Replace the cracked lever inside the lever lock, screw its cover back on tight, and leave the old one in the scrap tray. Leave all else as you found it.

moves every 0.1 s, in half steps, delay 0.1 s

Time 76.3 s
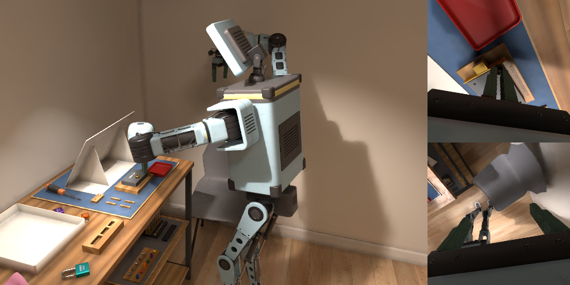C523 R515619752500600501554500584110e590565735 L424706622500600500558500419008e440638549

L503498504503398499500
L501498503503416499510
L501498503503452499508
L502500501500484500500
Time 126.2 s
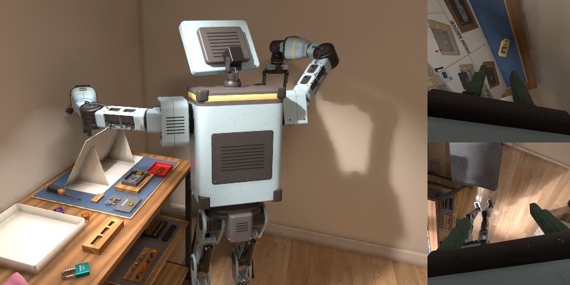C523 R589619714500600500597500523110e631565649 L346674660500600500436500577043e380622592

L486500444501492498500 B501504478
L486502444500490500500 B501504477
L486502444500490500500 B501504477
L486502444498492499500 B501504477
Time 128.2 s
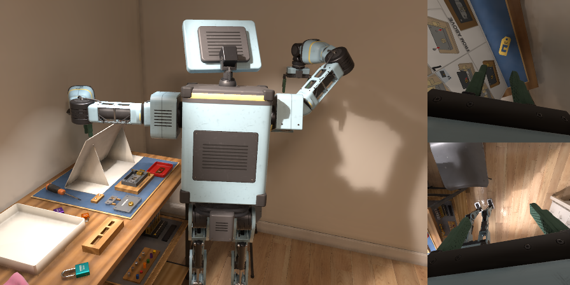C523 R613619694500600500600500497110e637565620 L347674661500600500436500577043e372617589

hold
hold
hold
L493518501
L486540502
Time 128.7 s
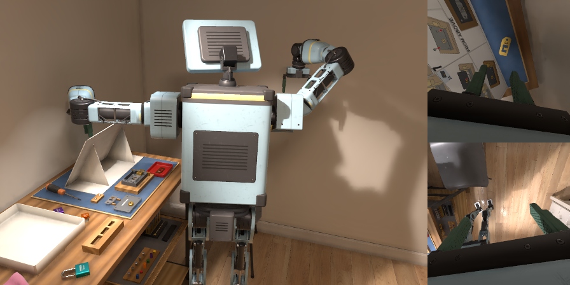C523 R613619694500600500600500497110e637565620 L347674661500600500436500577043e372617589

L480562503
L478578504
L480584503
L486582502501500498500
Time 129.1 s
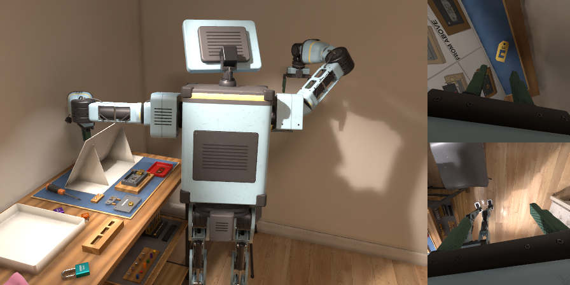C523 R613619694500600500600500497110e637565620 L342687661500600500436500577043e372618592

L491578500
L496574500
L497558501
L500538500
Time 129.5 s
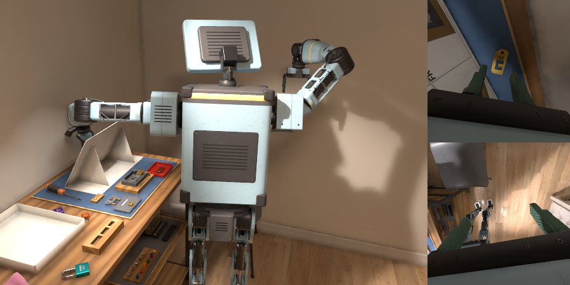C523 R613619694500600500600500497110e637565620 L340705661500600500436500577043e372621598

L500518500
hold
hold
hold
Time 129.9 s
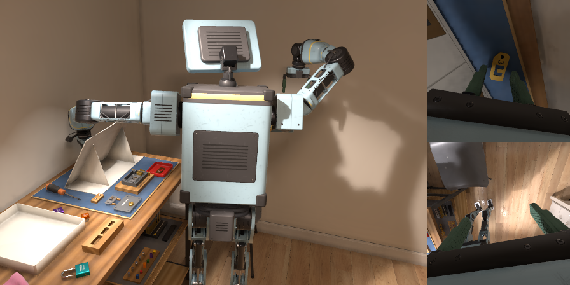C523 R613619694500600500600500497110e637565620 L340710661500600500436500577043e372622601

L502514501
L501526503
L501528503
L500522500
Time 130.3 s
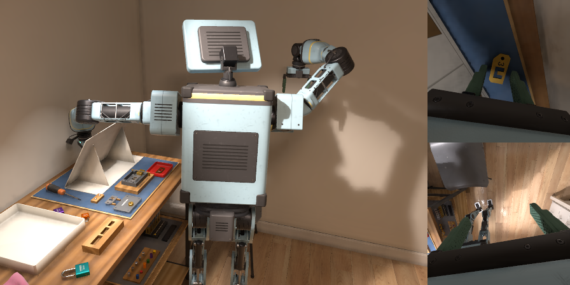C523 R613619694500600500600500497110e637565620 L340713662500600500436500577043e372623602

L500512500499502502500
hold
L500500500500500500500
hold
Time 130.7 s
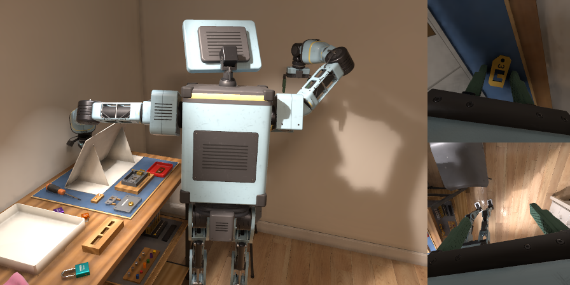C523 R613619694500600500600500497110e637565620 L340716662500600500437500578043e373624604

L500500500500500500460
L500500500500500500460
L500498500500500500462
hold
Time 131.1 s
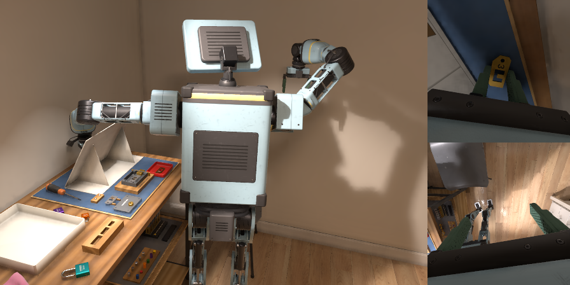C523 R613619694500600500600500497110e637565620 L340716662500600500437500577029e373624604

hold
L500500500
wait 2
L500482500
L500460500
L500448500
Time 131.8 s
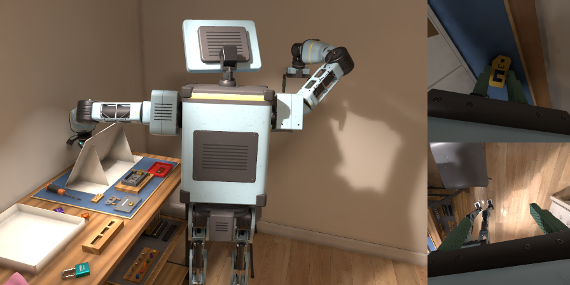C523 R613619694500600500600500497110e637565620 L340713662499600500437500577029e373623603

L504442502
L507426504
L510410503
L512402504
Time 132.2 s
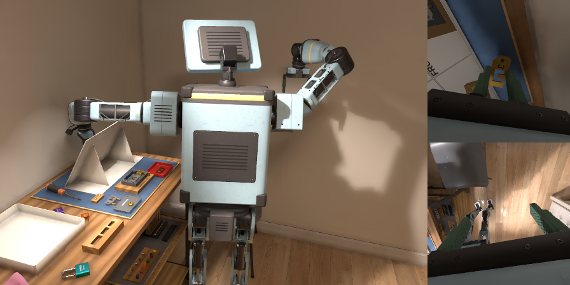C523 R613619694500600500600500497110e637565620 L341698662500600500437500577029e372620597

L512400504e499494479
L515402506e500498487
L522408509e500498496
L530416511e500498500
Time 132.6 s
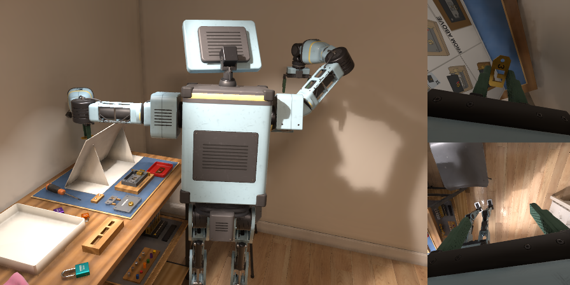C523 R613619694500600500600500497110e637565621 L345676663500600500437500578029e372618592

L538424513499502502500
L550430517
L558438518500504500500
L567444523
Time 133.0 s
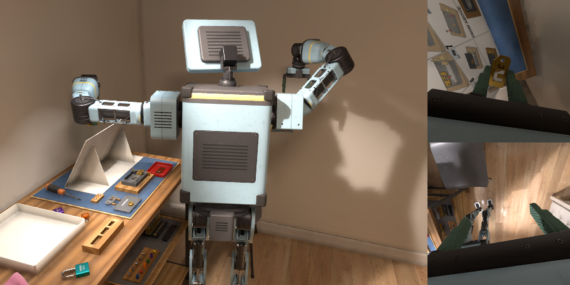C523 R613619694500600500600500497110e637564620 L354659667499600500438500578029e372617593

L574452527500504500500
L584458529498506499500
L590462530499506497500
L590464530501504498500
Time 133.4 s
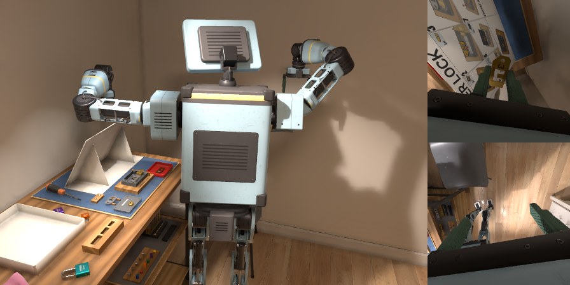C523 R613619694500600500600500497110e637564620 L372649673500600500441500581029e372616599

L590466530500504500500
L586468529500506500500
L578470527500506500500
L559476521
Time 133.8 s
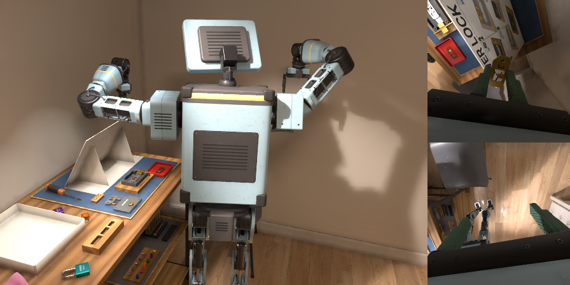C523 R613619694500600500600500497110e637564620 L391642680499600500444500583029e374616610

L538484513500502500500
L520494506
hold
hold
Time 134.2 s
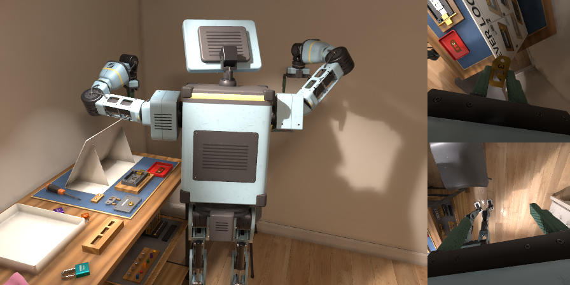C523 R613619694500600500600500497110e637564620 L398639682499600500445500584029e375616617

hold
B500499503
B498497511
L500498500 B496493523
B495489535
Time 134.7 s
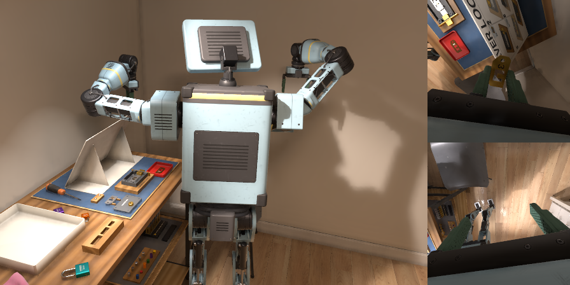C523 R612619695500600500600500499110e637564622 L397639681500600499444500583029e376616615

B494486546
B493483556
B492481564
B491479569
